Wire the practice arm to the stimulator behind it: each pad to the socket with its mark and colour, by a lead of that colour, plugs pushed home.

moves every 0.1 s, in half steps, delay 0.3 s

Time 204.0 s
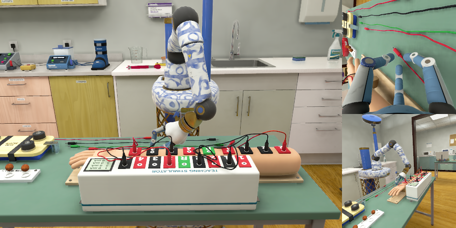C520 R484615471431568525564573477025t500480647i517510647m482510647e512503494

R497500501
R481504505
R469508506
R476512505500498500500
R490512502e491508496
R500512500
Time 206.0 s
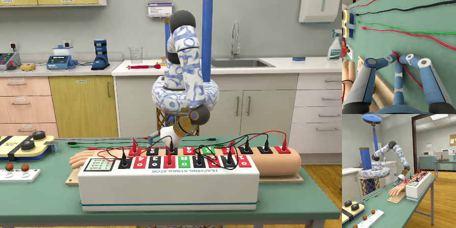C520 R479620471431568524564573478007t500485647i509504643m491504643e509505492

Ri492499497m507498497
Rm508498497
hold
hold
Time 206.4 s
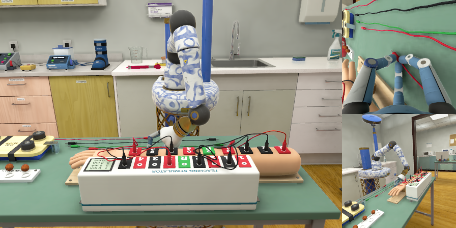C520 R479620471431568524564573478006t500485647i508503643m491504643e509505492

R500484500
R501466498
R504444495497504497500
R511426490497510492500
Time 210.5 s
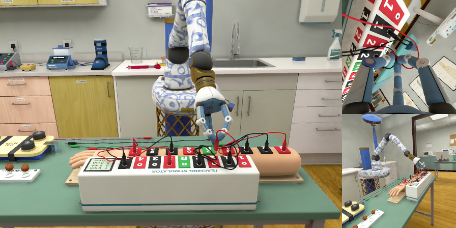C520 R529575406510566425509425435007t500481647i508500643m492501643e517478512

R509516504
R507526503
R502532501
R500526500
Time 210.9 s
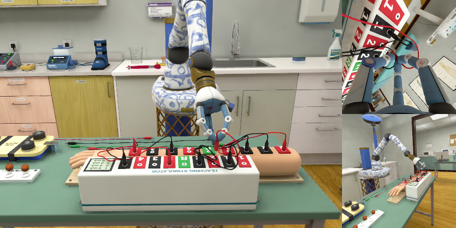C520 R529576406510566425509425435007t500481647i508500643m492501643e519479511

R498512499
R493504497
R486500492
R482500490
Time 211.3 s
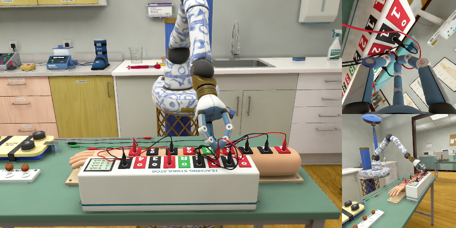C520 R530581406510566425509425435007t500481647i508500643m492501643e520482509

R482498490
R482498490
R484500491
R482500490
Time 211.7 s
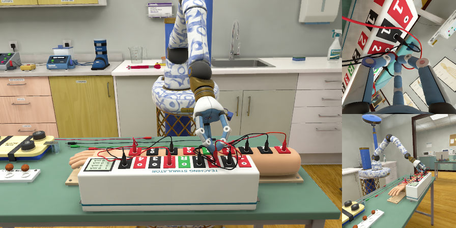C520 R527582405510566425509425435007t500481647i508500643m492501643e517483508

R484498491
hold
R501500503
R512496507
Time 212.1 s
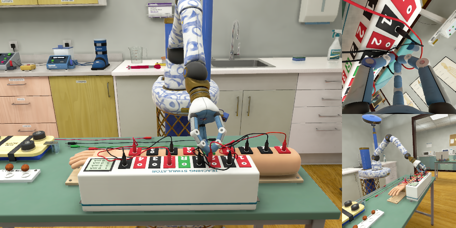C520 R523581403510566425509425435007t500481647i508500643m493501643e513483507

R519492512
R522490514
R519488511
R510494507
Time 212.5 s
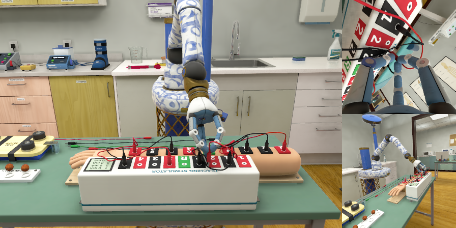C520 R525581404510566425509425435007t500481647i508500643m493501643e515482508

R504498502
hold
hold
R503506508
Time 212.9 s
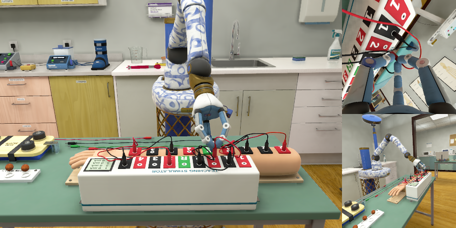C520 R527579405510566425509425435007t500481647i508500643m493501643e517481509

R504510511
R500510504
R497508497
R496508494
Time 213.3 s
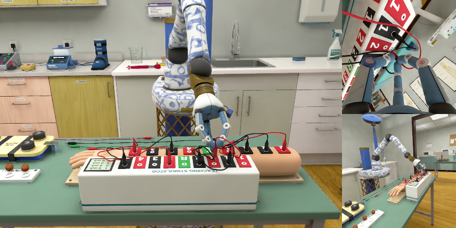C520 R528580406510566425509425435007t500481647i508500643m493501643e518481509

R496508494
R496508498
R498508504e512504498
R499508506e513502499
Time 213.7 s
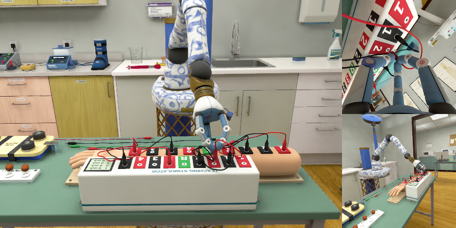C520 R528582406510566425509425435007t500481647i508500643m493501643e518483508

Re504502500
hold
R500502500
hold
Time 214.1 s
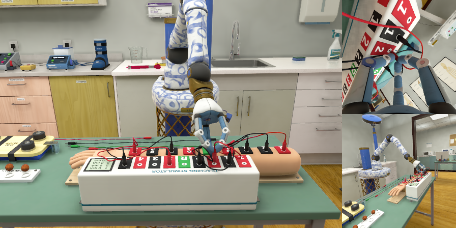C520 R527583406510565425509424435007t500481647i508501643m493502643e520483508

R500502500502500501500
R500506500513500501500
R501510498525500502500
R502512496539500506500
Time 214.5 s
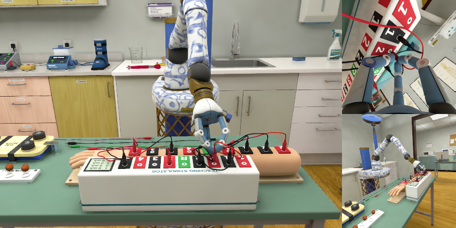C520 R527583406510566425509424435007t500481647i508502643m493502643e519483508

R502512496547500507500
R499514497540500504500
R498518499528500501500m512494493
R500518500516498503500i488495493
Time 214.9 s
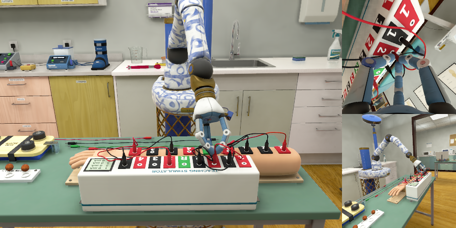C520 R527584406507580440511440421009t500481647i508504644m492504644e510485505

R500516500
R500516500504500500500
hold
Ri508506503m493505502
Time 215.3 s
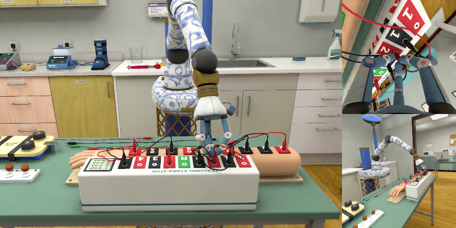C520 R527585406506588453512453412009t500481647i508504644m492504644e507488502

R500510500i511508503m489508503
R501502498t500499500i512509504m487509504
R502494496i510506503
R501490498i503502501m496502501
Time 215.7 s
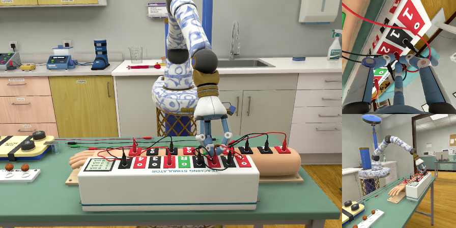C520 R527586406506589454512454412012t500481647i510505644m490506644e507488502

R500492500
R500492500i499499500
R499482502m501499500
R499468506i499499500
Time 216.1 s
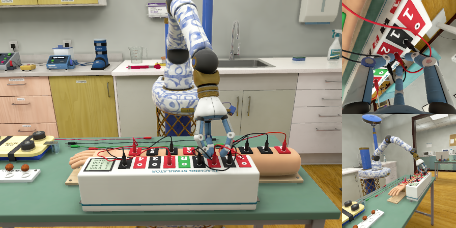C520 R527585406506589455512455412029t500480647i520512647m480512647e507488502

R500452515502502501500i498499500m502499500
R502440527506504501500m502499499
R509446554521514502500m502499499
R518464580534526502500
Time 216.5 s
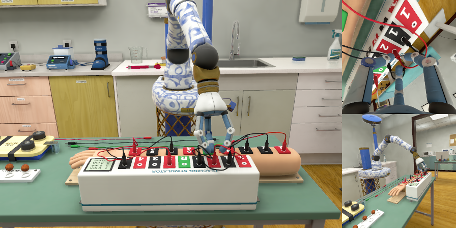C520 R527580407506589455511455412027t500480647i519511647m480511647e507485505

R525484589541532500500
R523500588542532498500
R521512583543532497500
R521520583542532494500
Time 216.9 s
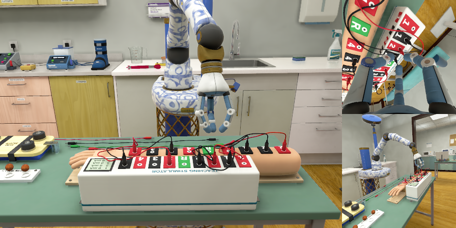C520 R530570420500595470499470405025t500480647i517510647m482510647e511478511

R522526581542532490500
R522532581542534488500
R520538580541534485500
R522544581539532484500
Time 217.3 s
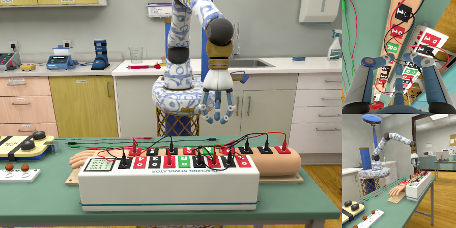C520 R535574442502600503473503404024t500480647i517510647m482510647e512479511

R522548579538532482500
R521552579537532479500
R521558579536534476500
R522564579533534473500
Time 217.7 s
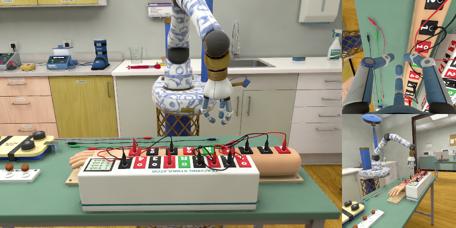C520 R540581457514596526455529416024t500480647i517510647m482510647e510482508

R524572580532532472500
R526578576529530473500
R525576563521524476500
R523570549513518484500
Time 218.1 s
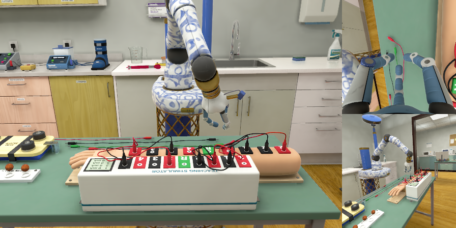C520 R545593475538582542445557439024t500480647i517510647m482510647e502487503

R519558532508510492500
R515546520
R510532511
R506520507
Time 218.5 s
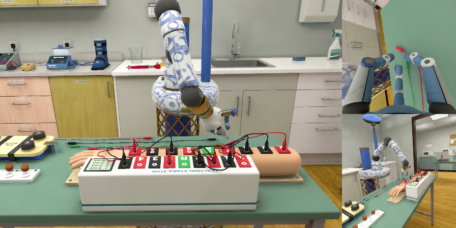C520 R551609487556569545446572457024t500480647i517510647m482510647e496498497

R503510503
hold
hold
hold
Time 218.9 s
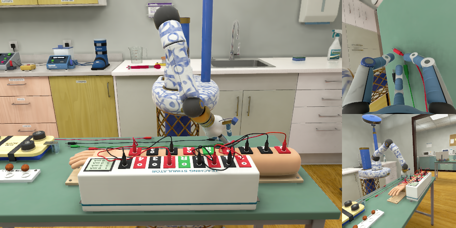C520 R553615489557568546446573458024t500480647i517510647m482510647e496502495

R507502505
R516506509
R519508512
R517508512501498498500
R509510508
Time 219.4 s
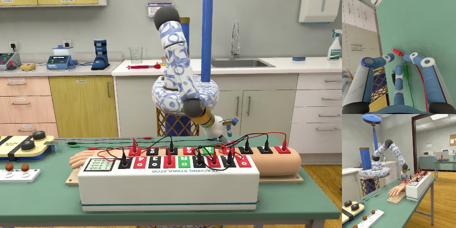C520 R554615490557569545446573458024t500480647i517510647m482510647e497502494

R503512503
R500512500
R500510500
R500508500
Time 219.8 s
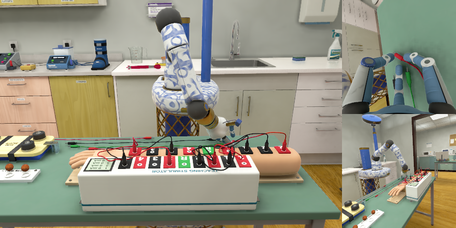C520 R557618492557568546447573458024t500480647i517510647m482510647e498504493

R500508500i500501500
hold
Ri501503500
Ri501504501m500504502
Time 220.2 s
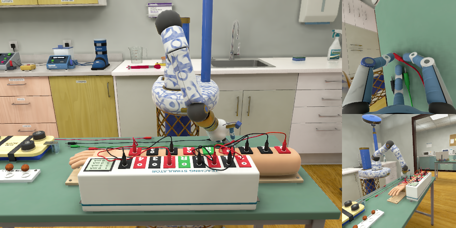C520 R557619492557568546447573457022t500480647i517507646m483508646e498506493

Ri501505501
Rt500505500i493499501m507499501
Ri487495494m513496494
Ri488496494
Rm509497494
R500500500i495499498
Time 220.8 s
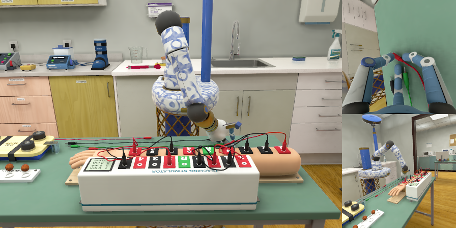C520 R557620492557568546447573457012t500483647i512505645m489505645e498506493

Rm507499497
Ri495500499m508499496
Rm509498495
hold
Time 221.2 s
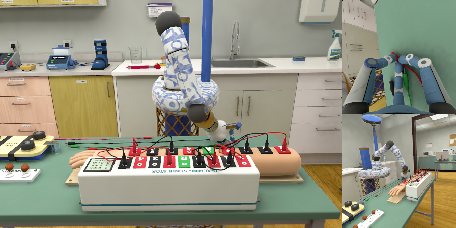C520 R557620492557568546447573457006t500485647i509503643m492503642e498506492

Ri494499497
hold
hold
hold
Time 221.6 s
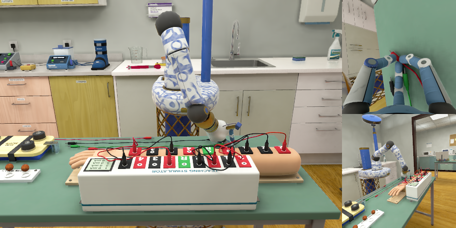C520 R557620492557568546447573457006t500485647i510504644m494503642e498506492

R500484500
R500466500
R495446496497498503500
R488432488492492508500
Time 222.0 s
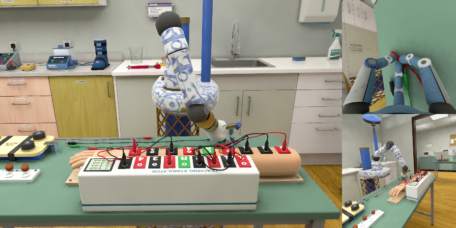C520 R557620492557568546447573457006t500485647i509504643m494503642e498505493

R474424474487480516500
R463422460479470524500
R456430451472466525500
R454440450469464526500
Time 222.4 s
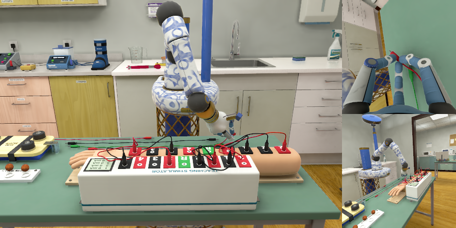C520 R555608490552572545446569452006t500485647i509504643m494503642e501492500

R454446450467466525500
R454450450466466524500
R454454450463466521500
R454460450461468520500
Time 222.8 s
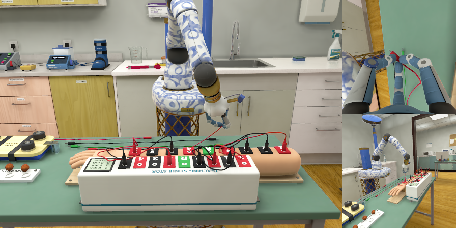C520 R543592478524590536451543424006t500485647i509504643m494503642e509479510

R456462451460470518500
R455462452457470514500
R458464451455472513500
R458470451454474511500
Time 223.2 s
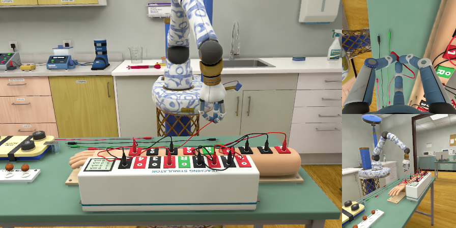C520 R534584468506599515465516408006t500485647i509504643m494503642e511471520

R460474452452476510500
R460476452451478507500
R461478453450480505500
R462484451450482505500
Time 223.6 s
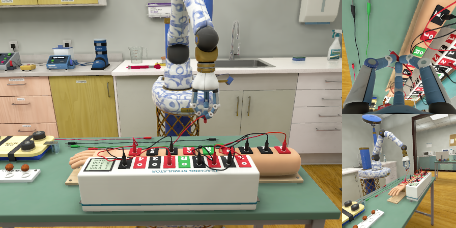C520 R525577457498598482485482403006t500485647i509504643m494503642e510465530

R467494451449486502500
R472504453451488498500
R478518460455492498500
R479532467462496501500
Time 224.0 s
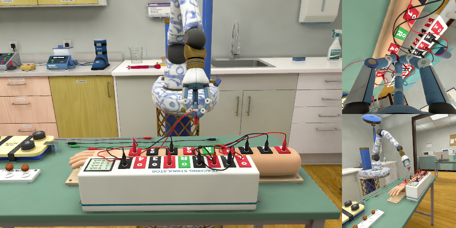C520 R516573444500583444500444417006t500485647i509504643m494503642e512463534

R485542478478498501500
R492546492491500501500
R496538500
R499524502
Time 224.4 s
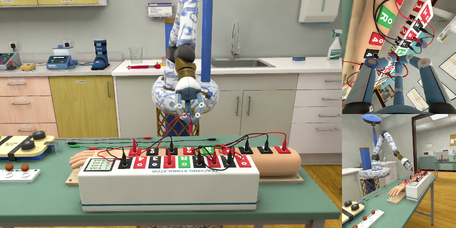C520 R513577437504567426503426433006t500485647i509504643m494503642e523469525

R499512502
hold
hold
hold
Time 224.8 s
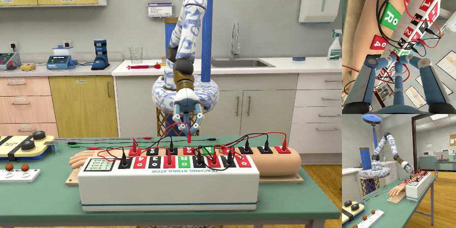C520 R512584436504566425503424435006t500485647i509504643m494503642e526473521

hold
Rt500496499i493498499m507497498
Rt500496500i488495492m512495492
hold
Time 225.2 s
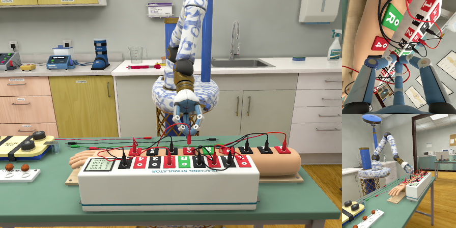C520 R512584436504566425503424435006t500485647i509504643m494503642e526473521

Ri488497492
Ri489500495m511499493
Ri490500495
Rt500501499
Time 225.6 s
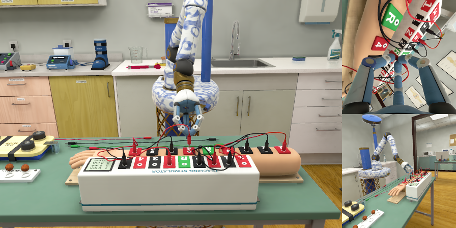C520 R512584436504566425503425434006t500481647i508500642m494500641e526473521

hold
hold
hold
R503506503t500499501
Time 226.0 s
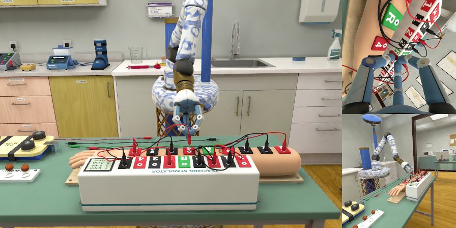C520 R512584436504566425503425434006t500481646i508501642m494500641e526473521

R505512509
R503512503t500500501
R499510497
R497508492t500502500
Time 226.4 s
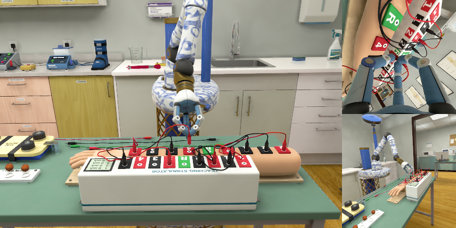C520 R512585437504566425503425434007t500481647i508501642m494500641e527474520

R496508494t500502499
R498510499
R501510503
hold
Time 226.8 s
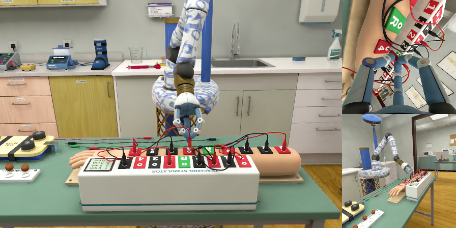C520 R512588436504566425503425434006t500482647i508501642m494500641e527476518

hold
Rt500498500
hold
hold
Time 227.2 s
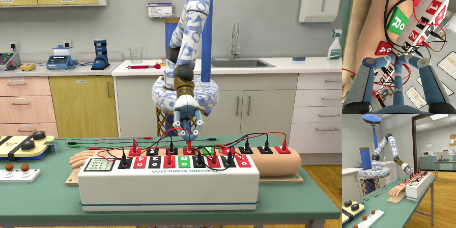C520 R512589436504565425503424435006t500482646i508501642m494501641e527476517

R502506501513500501500
R502510501526500500500
R503510499537500501500
R501510498543498501500
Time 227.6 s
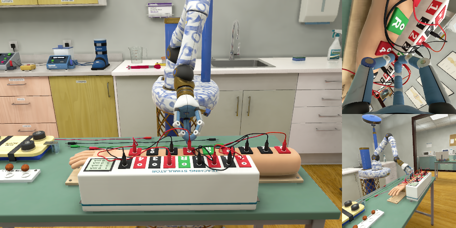C520 R512589436504566425503425434007t500481646i508501642m494501641e527476517

R500510496539498501500
R498510495530500502500
R501508498517500501500
hold
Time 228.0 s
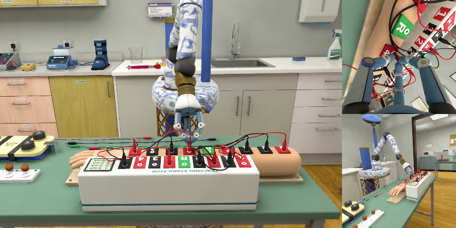C520 R512592437503585448504448415008t500480646i508503642m493504642e510473517

hold
hold
hold
hold
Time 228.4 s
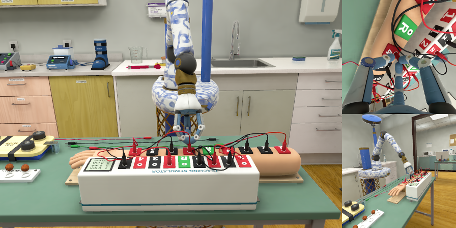C520 R512591436502589454504454412009t500480646i508503642m493504642e503474516

R502506501i507506504m495504503
R502504501i512509505m487508506
R503502499i513510505m485509506
R502498496i507505503
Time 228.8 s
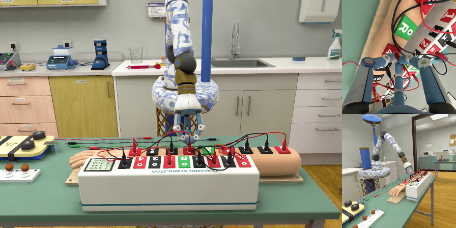C520 R512591436502589454504454412009t500480646i508503642m493504642e503474516

R500496500i501500500m498501500
R500494500i498498499m503498499
R501482503
R499466506
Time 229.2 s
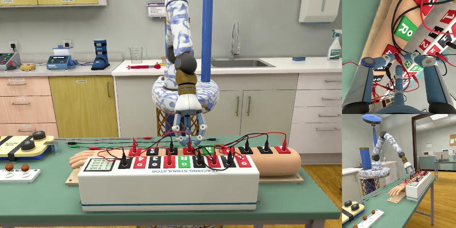C520 R512591436502589454505454411029t500480646i520512647m479512648e502474516

R492448514503498499500
R485440520508492501500
R459450530518480503500
R437466540529468504500
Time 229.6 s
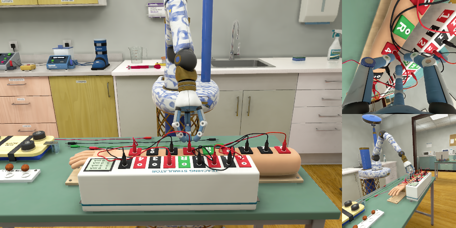C520 R512586438502589454505454411025t500480646i518510646m482510647e498471521

R426482545534462506500
R427496543535458509500
R428508541535458511500
R426516540533460514500
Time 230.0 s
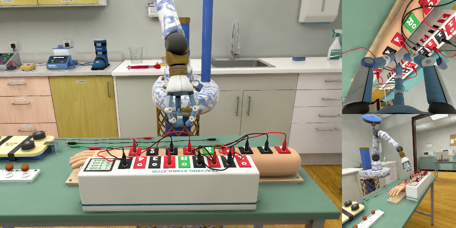C520 R500577447506596473525472407024t500480646i518510646m482510647e481470528

R427520543531460518500
R430522542531460520500
R428524541529460523500
R428528541528462525500
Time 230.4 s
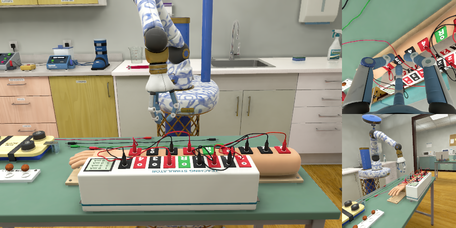C520 R487579455502600495550495414024t500480646i518510646m482510647e472475526

R428530541527462529500
R428532541524460530500
R428536541521460531500
R427538543519460532500
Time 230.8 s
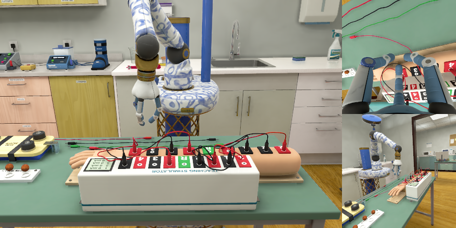C520 R471584465484598515571521433024t500480646i518510646m482510647e471479522

R425542542516460533500e503512484
R425546544515460535500e502514481
R422552545513460536500e501520477
R423558543509460534500e499528471
